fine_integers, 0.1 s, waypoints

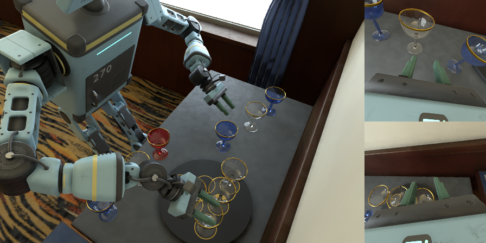R 687 -252 226, 80 22 -56, 27 -96 0, 44. L 506 278 86, 84 -6 -54, -7 -100 1, 44. Base. Camera 772 -543 920, -36 57 -74, 84 54 0
68723,-25171,22551,-26491,-3664,-13995,4360,50568,27796,8564,27179,-839,14881,4362,0,0,0

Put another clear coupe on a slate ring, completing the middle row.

68729,-25171,22553,-26535,-3545,-14057,4360,51835,31148,9288,27458,134,15021,4362,40,30,-3
